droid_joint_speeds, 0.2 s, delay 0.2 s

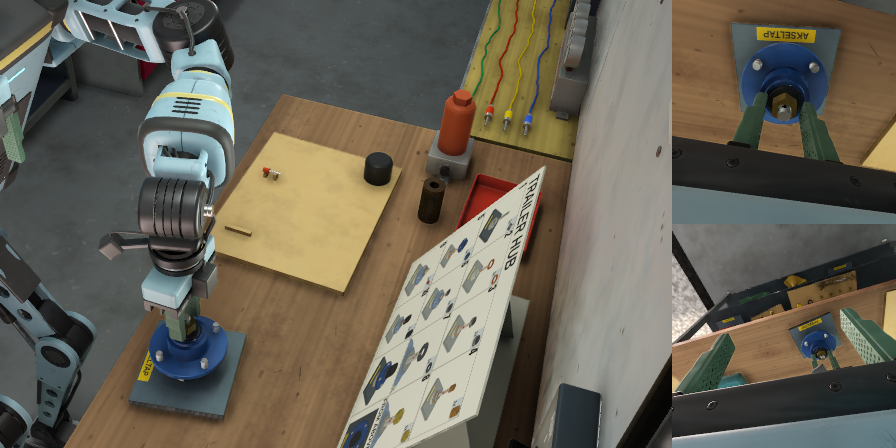R joints 150 43 -79 127 -47 100 -88, 285 -156 331, 0 0 -100, 0 100 0, 110. L joints 125 -7 -101 67 104 -83 75, 505 -96 119, 0 0 -100, -5 100 0, 34. Torso joints 423. Base. Camera 889 -693 992, -21 68 -70, 93 36 7

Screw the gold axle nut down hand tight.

[0.00, 0.00, 0.00, 0.00, 0.00, 0.00, 0.00, 0.00, 0.00, 0.00, 0.00, 0.00, 0.00, 0.00, -0.01, 0.85, 0.000, 0.000, 0.000, 0.00]
